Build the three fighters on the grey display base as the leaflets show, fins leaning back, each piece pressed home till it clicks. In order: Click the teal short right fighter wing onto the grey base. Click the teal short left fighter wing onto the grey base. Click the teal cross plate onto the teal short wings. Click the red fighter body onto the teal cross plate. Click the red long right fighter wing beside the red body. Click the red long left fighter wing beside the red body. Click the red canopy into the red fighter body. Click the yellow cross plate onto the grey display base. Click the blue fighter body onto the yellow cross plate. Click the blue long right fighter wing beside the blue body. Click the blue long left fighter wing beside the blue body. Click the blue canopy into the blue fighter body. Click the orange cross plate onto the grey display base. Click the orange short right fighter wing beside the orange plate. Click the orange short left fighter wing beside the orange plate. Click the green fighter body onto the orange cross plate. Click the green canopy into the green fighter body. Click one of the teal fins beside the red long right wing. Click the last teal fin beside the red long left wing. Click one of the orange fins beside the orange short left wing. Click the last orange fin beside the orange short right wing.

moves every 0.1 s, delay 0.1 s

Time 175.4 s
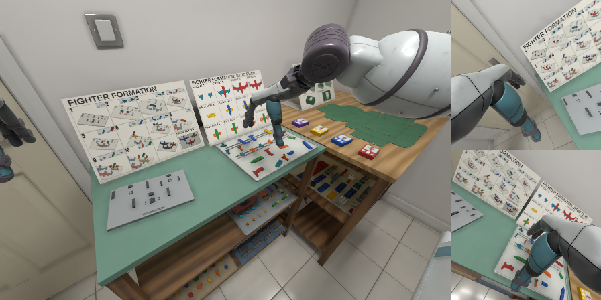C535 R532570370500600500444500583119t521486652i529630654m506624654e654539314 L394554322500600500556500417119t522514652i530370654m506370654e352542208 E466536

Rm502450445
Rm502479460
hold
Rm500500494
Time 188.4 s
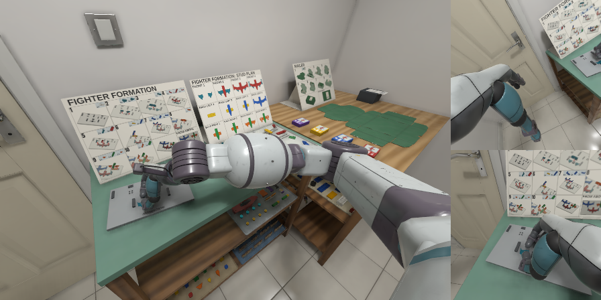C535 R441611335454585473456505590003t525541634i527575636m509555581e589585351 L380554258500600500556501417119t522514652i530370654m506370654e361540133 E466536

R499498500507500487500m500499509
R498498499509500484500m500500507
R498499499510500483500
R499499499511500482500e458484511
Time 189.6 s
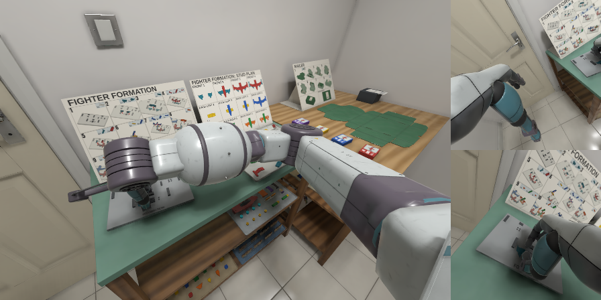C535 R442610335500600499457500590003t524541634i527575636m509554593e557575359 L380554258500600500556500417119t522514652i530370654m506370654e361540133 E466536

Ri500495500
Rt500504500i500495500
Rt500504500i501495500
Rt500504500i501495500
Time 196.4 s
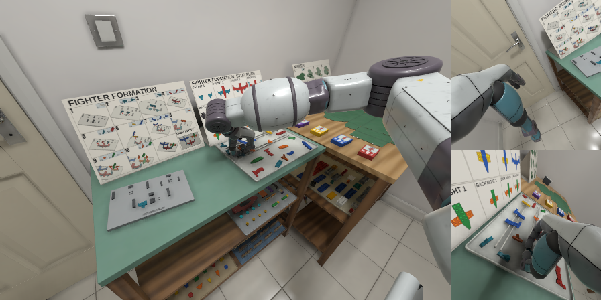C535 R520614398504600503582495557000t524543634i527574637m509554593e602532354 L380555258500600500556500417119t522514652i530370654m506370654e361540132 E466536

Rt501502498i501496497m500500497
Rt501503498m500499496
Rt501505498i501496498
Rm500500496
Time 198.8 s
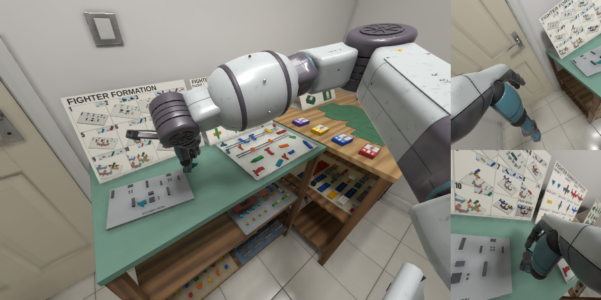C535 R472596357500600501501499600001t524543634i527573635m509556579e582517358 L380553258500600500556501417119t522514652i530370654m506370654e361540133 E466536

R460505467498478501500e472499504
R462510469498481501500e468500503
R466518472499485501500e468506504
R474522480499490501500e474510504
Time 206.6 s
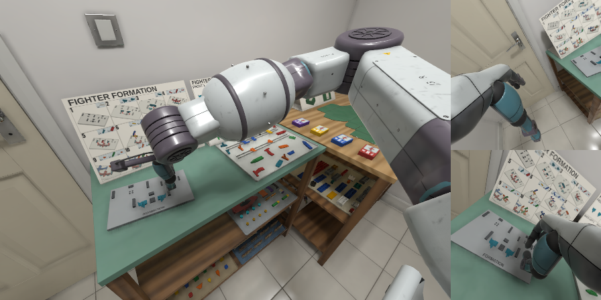C535 R461599344500600500453500589001t524543633i527574636m508555593e581519358 L380554258500600501556501417119t522514652i530370654m506370654e361540132 E466536

R549497522499493499500i500501500e569511478
R549500522499493499500e567518475
R549500523499493499500e565519471
R550500524498492499500e561519467
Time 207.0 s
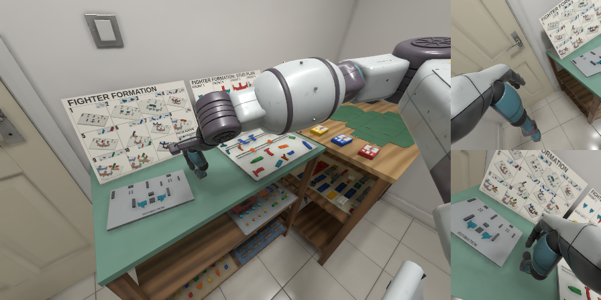C535 R482597353501600499445501584003t524541633i527575636m508555593e610524349 L380554258500600501556501417119t522514652i530370654m506370654e361540132 E466536

R549501523498492499500e558520465
R549500523499492499500
R549501522499492499500
R549500523499492499500
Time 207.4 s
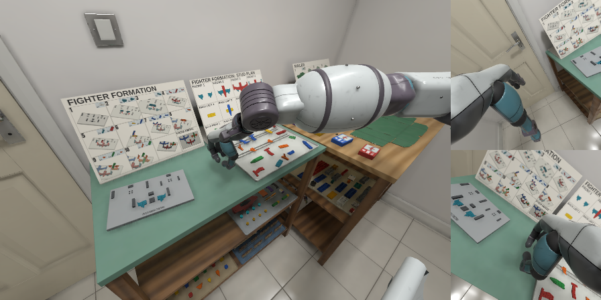C535 R502597363502600497436503576003t524541633i527575636m508555593e634532335 L380554258500600501556501417119t522514652i530370654m506370654e361540132 E466536

R549500523499492499500
R549500523499492499500
R549500523499492499500
R549501523499492499500
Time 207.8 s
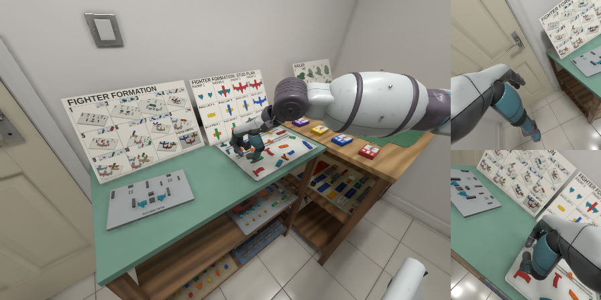C535 R523597372503600497427505568003t524541633i527575636m508555593e649541320 L380554258500600501556501417119t522514652i530370654m506370654e361540132 E466536

R549501523499493499500
R548502523499494499500
R546506521499495499500
R543511520499495499500
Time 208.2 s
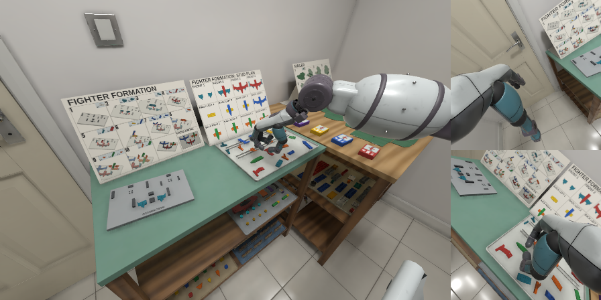C535 R543597382504600496420506560003t524541633i527575636m508555593e658547308 L380554258500600501556501417119t522514652i530370654m506370654e361540132 E466536

R533516516500496499500
R523520511500498499500
R512520506e502506495
R504516502
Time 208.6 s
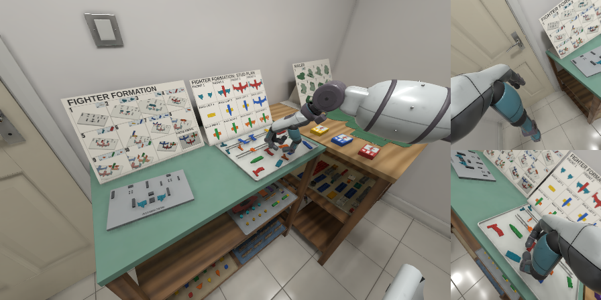C535 R558603388505600495417507556003t524541633i527575636m508555593e661549302 L380554258500600500556501417119t522514652i530370654m506370654e361540132 E466536

R500509500
hold
R500500500
hold
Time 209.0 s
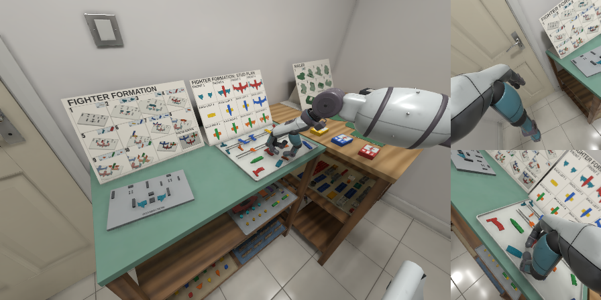C535 R559608389506600495417507556003t524541633i527575636m508555593e662550302 L380554258500600500556500417119t522514652i530370654m506370654e361540132 E466536

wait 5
R500504498
R500509496
R500512496500500499500
R500513496
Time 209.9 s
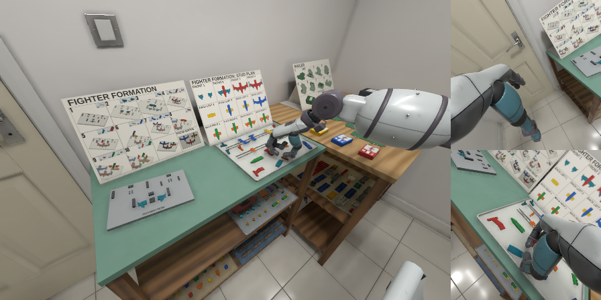C535 R559610388506600495417507556003t524541633i527575636m508555593e662550302 L380554258500600500556500417119t522514652i530370654m506370654e361540132 E466536

R500511497
R500509499
R500506500
R500504500
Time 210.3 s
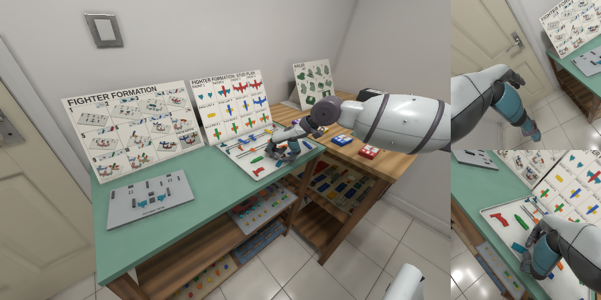C535 R559614387507600495417508556003t524541633i527575636m508555593e662550301 L380554258500600500556500417119t522514652i530370654m506370654e361540132 E466536

hold
Rt500502500i500498500
Rt500505500i500495500
hold
Rt501500500i501495500
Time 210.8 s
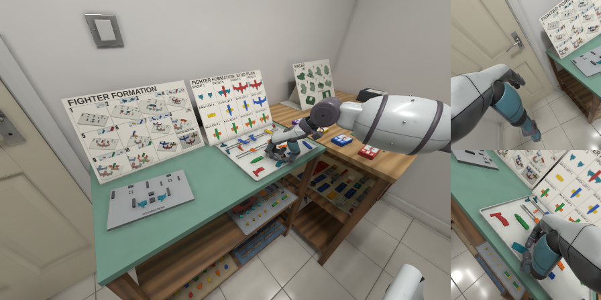C535 R559615387507600496417508556001t524543633i527573636m508555593e662550302 L380554258500600500556501417119t522514652i530370654m506370654e361540133 E466536

Ri500499499
R500503500m500500499
hold
Rt500501500m500500498
hold
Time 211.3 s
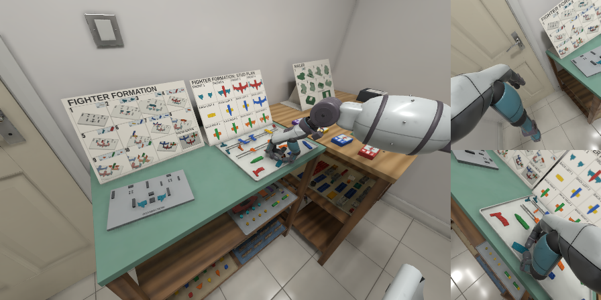C535 R559615387507600496417508556001t524542633i527572635m508555592e662550301 L380554258500600500556501417119t522514652i530370654m506370654e361540133 E466536

hold
R499502500
R498502501
R496502503
R494502505
R492502505
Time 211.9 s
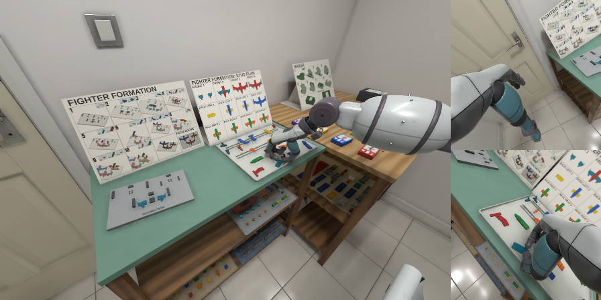C535 R559615388507600496417508556002t524541633i527572635m508555591e661550302 L380554258500600501556501417119t522514652i530370654m506370654e361540133 E466536

R492502505
hold
hold
hold
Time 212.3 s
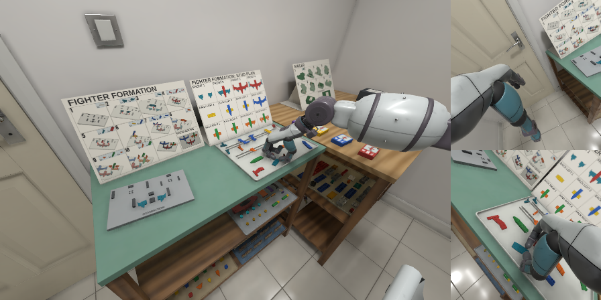C535 R556615389507600495417508556002t524541633i527572635m508555591e660549305 L380554258500600500556501417119t522514652i530370654m506370654e361540133 E466536

R500500500
hold
hold
hold
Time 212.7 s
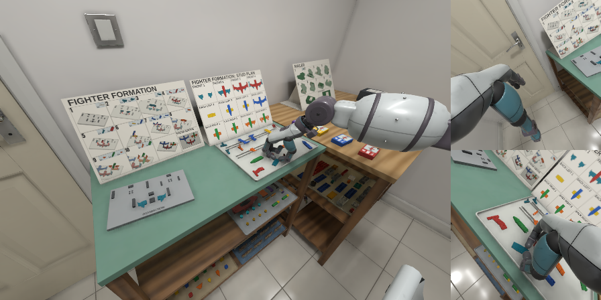C535 R556615389507600495417508556001t524542633i527572635m508555591e660549305 L380554258500600500556500417119t522514652i530370654m506370654e361540132 E466536

hold
hold
Rt500501500
Rt500499500
Ri500501500
Rt500498500i500502500
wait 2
R500497500t500499500
R500493500t500499500
R500488500t501500500i499501500m500500501
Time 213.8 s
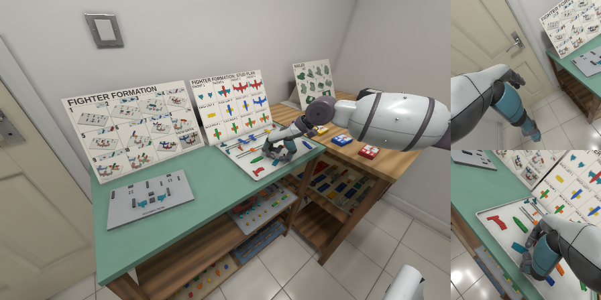C535 R556614389507600495417508556003t524540633i527574635m508555591e660549305 L380554258500600500556500417119t522514652i530370654m506370654e361540132 E466536

R500483500t500501500
R500476500501500501500i500501500m500500502
R499475500502500502500t500499500i500503500
R498488498502500503500t500498500
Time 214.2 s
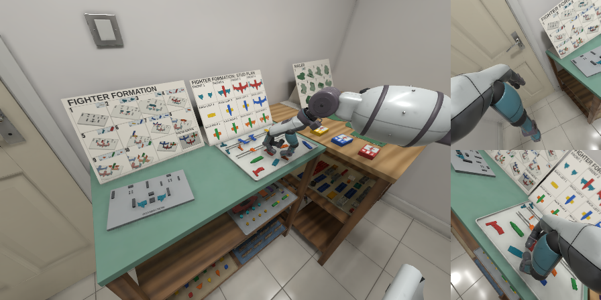C535 R556606389506600497417507556003t524541633i527575635m508555592e660549304 L380554258500600500556500417119t522514652i530370654m506370654e361540132 E466536

R497503498501500503500
R498512499501500502500
R499512500
hold
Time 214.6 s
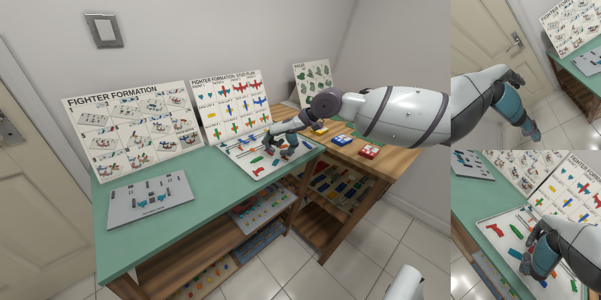C535 R555607389503600499417503556007t524539633i527577635m508555593e661549302 L380554258500600500556500417119t522514652i530370654m506370654e361540132 E466536

R500502500
hold
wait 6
R501504500t500501500
R503508499
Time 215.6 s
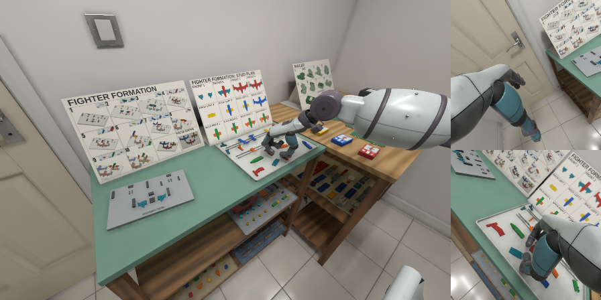C535 R555608389502600499417503556007t524539633i527577635m508555593e661549302 L380554258500600500556500417119t522514652i530370654m506370654e361540132 E466536

R504512499
R503513499
R502512500e500503499
R501509500e500505499
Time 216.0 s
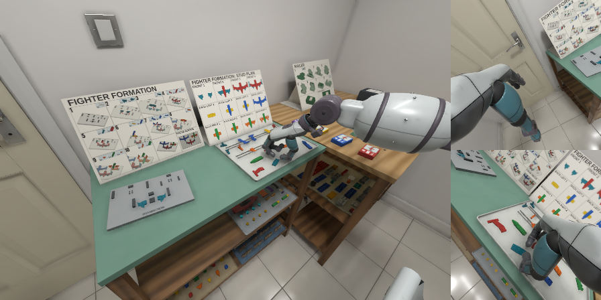C535 R556612388502600499417503556006t524540633i527577635m508555593e662549302 L380554258500600500556501417119t522514652i530370654m506370654e361540132 E466536

R500506500500500501500e500501500
R500504500
hold
hold
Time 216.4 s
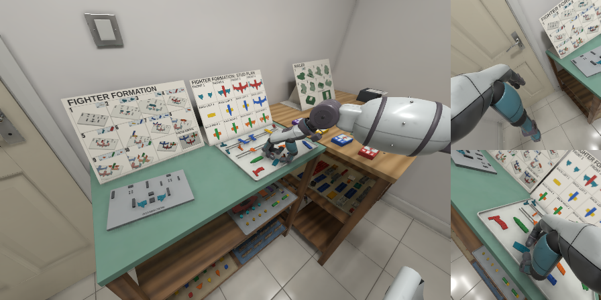C535 R556615388502600499417502556006t524540633i527577635m508555593e662550301 L380554258500600500556500417119t522514652i530370654m506370654e361540132 E466536

Rt500501500i500499500
Rt500505500i500496500
hold
Ri500496500
Rt500499500i500500501
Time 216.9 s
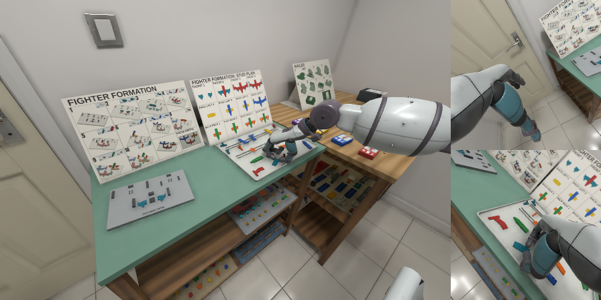C535 R556615388502600499417502556001t524543634i527575635m508555593e662550301 L380554258500600500556501417119t522514652i530370654m506370654e361540133 E466536

Rt500501499i500498499m500500499
Rt501503498i501496498m500499496
hold
Rt501504498m500500496
Rm501500496
Rm501500496
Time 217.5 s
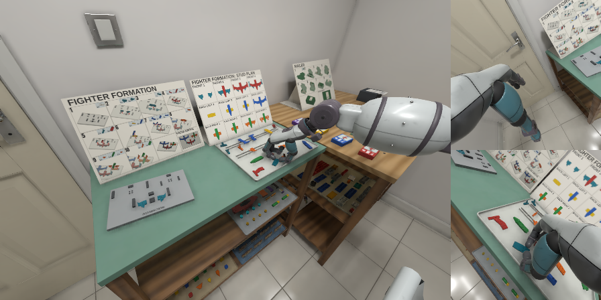C535 R556615388502600499417502556001t524542633i527574635m508554589e662550301 L380554258500600500556500417119t522514652i530370654m506370654e361540132 E466536

Rm500500496
Rm500500496
R500500500
R500493500m500500496
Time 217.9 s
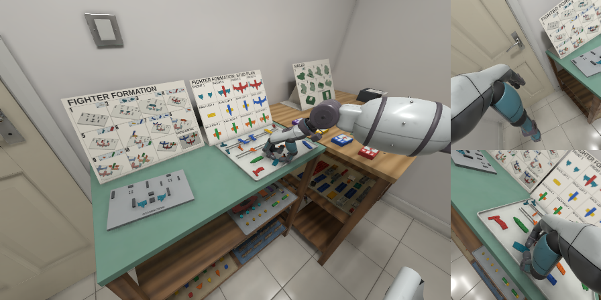C535 R556615388502600499417502556001t524542633i527574635m509554584e662550301 L380554258500600500556500417119t522514652i530370654m506370654e361540132 E466536

R499485499
R493476497500501500500
R486471494m500501498
R474470489500503500500
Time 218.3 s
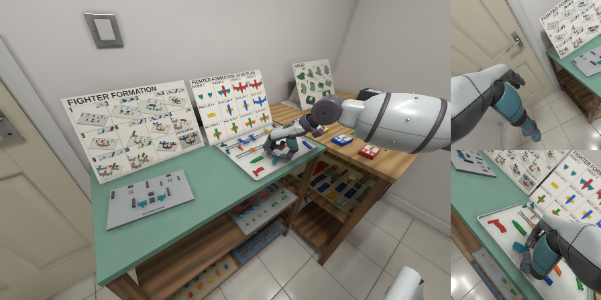C535 R555609388502600499417502556001t524542633i527574635m509554580e662549301 L380554258500600500556500417119t522514652i530370654m506370654e361540132 E466536

R464474483500505499500
R456481479499506499500
R452488478499506500500
R451494477500507500500
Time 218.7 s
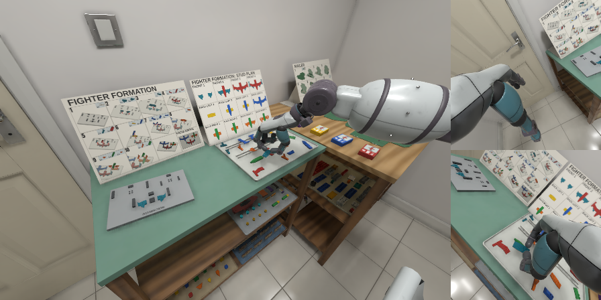C535 R542599382502600498421503561002t524542633i527574635m509555579e658546308 L380554258500600500556500417119t522514652i530370654m506370654e361540133 E466536

R451496477500507500500
R450498477500508500500e473487535
R450500477500508501500e468482536 Le501499499
R450500477500509501500e464481536
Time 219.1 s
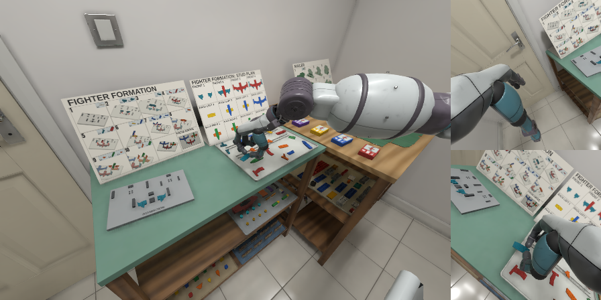C535 R521597372502600497428503569002t524542633i527574635m509555579e649542321 L380554258500600500556500417119t522514652i530370654m506370654e361540133 E466536

R451499477500509500500e457480538
R450500476500509500500e451482540
R450499477501509500500e446482539
R450500477500509500500e442481537
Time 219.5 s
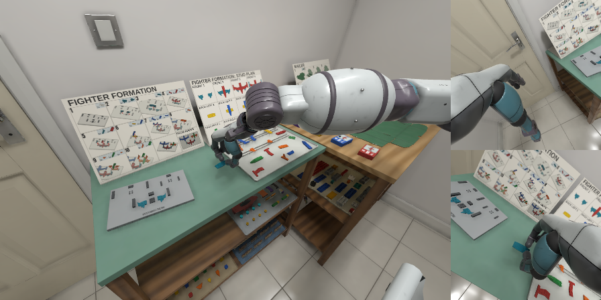C535 R500597362502600497438503578002t524542633i527574635m509555579e632534337 L380554258500600500556500417119t522514652i530370654m506370654e361541133 E466536

R451500477500508500500e438482534
R450500477500508500500e436484531
R450499477500508500500e432484527
R450502476500507500500e430488523
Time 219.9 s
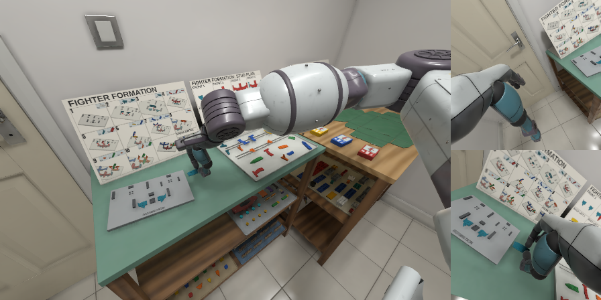C535 R479597353501600497448503585002t524542633i527574635m509555579e606527351 L380555258500600500556501417119t522514652i530370654m506370654e361541133 E466536

R450502477501507500500e430489519
R453508478501506500500e433494515
R458514480500505500500e438499510
R469521485500503500500 Le500498498
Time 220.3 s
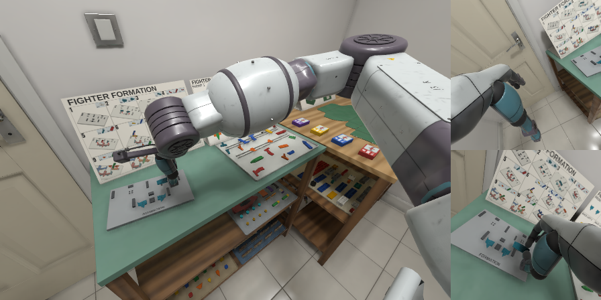C535 R459598343501600497457503590002t524542633i527574635m509555579e577522359 L380554258500600500556500417119t522514652i530370654m506370654e361541133 E466536

R480525490500502500500
R491522496
R498518498
R500509500
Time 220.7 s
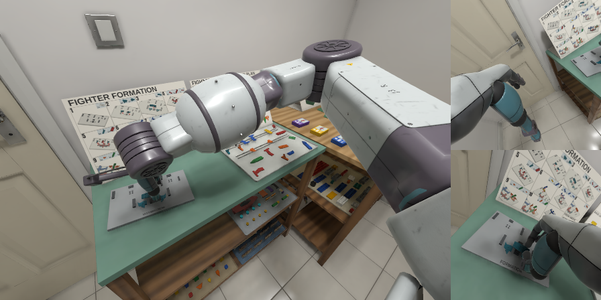C535 R449608339502600496460504592002t524542633i527574635m509555579e562525362 L380554258500600500556500417119t522514652i530370654m506370654e361540133 E466536

hold
hold
hold
hold
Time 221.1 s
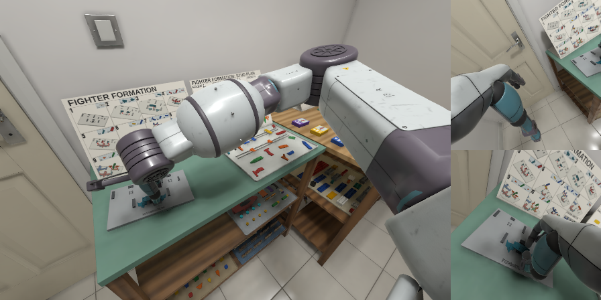C535 R449610339501600497460503592002t524542633i527574635m509555579e562527362 L380554258500600500556500417119t522514652i530370654m506370654e361540133 E466536

hold
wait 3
R501503500503499503500
R501506500506497506500
R502507500
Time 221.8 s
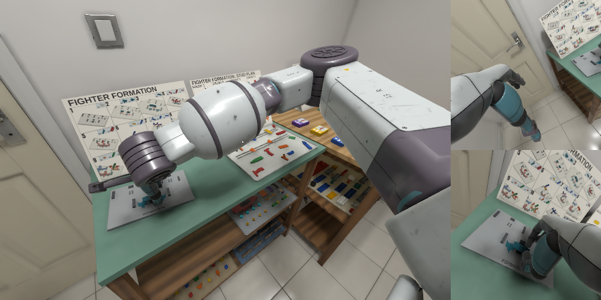C535 R449611339498600499459500591002t524542633i527574635m509555579e563528362 L380554258500600500556500417119t522514652i530370654m506370654e361540133 E466536

R501505501502499502500
R500504500
R499504499
R500503499
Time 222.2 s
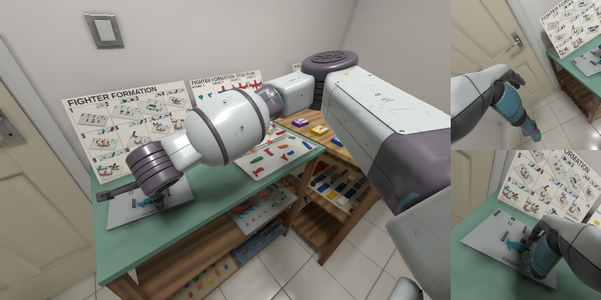C535 R449613339495600502458496591002t524543633i527574635m509555579e564530362 L380554258500600500556500417119t522514652i530370654m506370654e361540133 E466536

hold
R500502500
R499502500
R499502501
hold
R500502501
R501502501
hold
R500502500
hold
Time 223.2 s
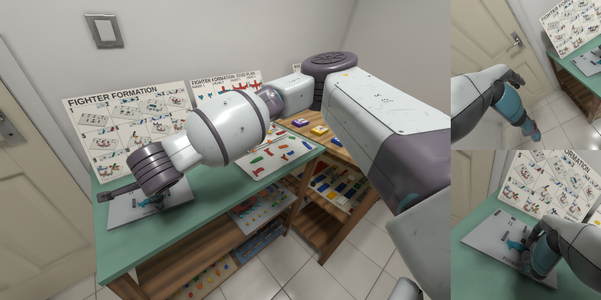C535 R449613339495600503458496591002t524542633i527574635m509555579e564531362 L380554258500600500556501417119t522514652i530370654m506370654e361540133 E466536

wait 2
R500501500t500506498i500495498m500501500
Rt500505498i500496498
Rt500502499i500499499m500500501
Rt500499500i501500500m500499500
Ri500501500
R500500501t500498500i500501500
R500496500e499493499
R499493500i500501500e499492499
R494494497499500498500i500501500m500499505
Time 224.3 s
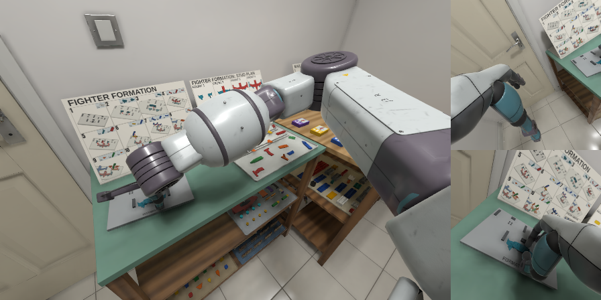C535 R449613339495600502458496591004t524541633i527575635m509555579e564530362 L380554258500600500556500417119t522514652i530370654m506370654e361540133 E466536

R490498496498500496500m500499508
R491499497498499496500m500498509
Rm500500508
Ri499501500m500501506
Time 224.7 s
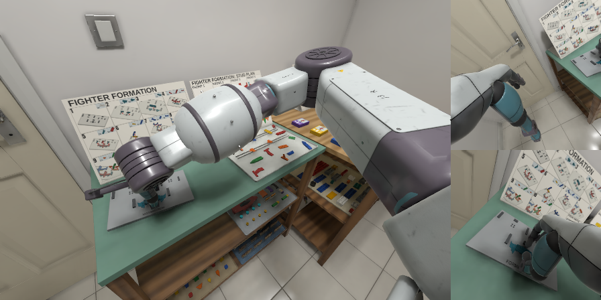C535 R447611338499600500457499590004t524540633i527576635m509554586e560528362 L380555258500600500556500417119t522514652i530370654m506370654e361540133 E466536

R501500500t500502501i500499501m500501505
Rt500505501i500496501
Rt500505500
Rt500504500i501495500
